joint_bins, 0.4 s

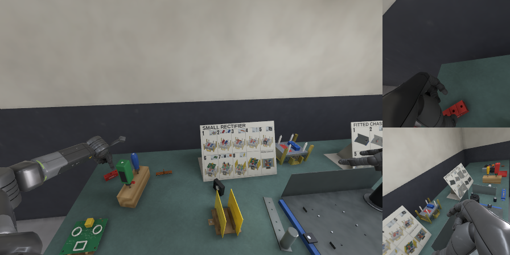R joints 93 65 -80 119 -131 66 -57, 533 -251 381, 54 55 -64, 71 -70 0, 54, tips 15 0 124, 15 94 125, 6 44 74, -10 40 66, -21 39 59. L joints 38 77 -53 73 -131 55 -103, 426 668 84, 8 -4 -100, -41 -91 0, 29, tips 15 -16 125, 15 -77 126, 6 -43 74, -10 -40 66, -21 -39 60. Torso joints 389. Base. Head 24 31. Camera 65 30 658, 79 36 -51, 41 -91 0

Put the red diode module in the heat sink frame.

128 128 128 128 128 128 128 145 128 128 128 128 128 128 128 128 128 128 128 128 128 128 128 124 122 125 121 124 120 132 76 128 128 128 128 128 128 128 128 128 128 128 128 128 128 128 128 128 128 128 128 128
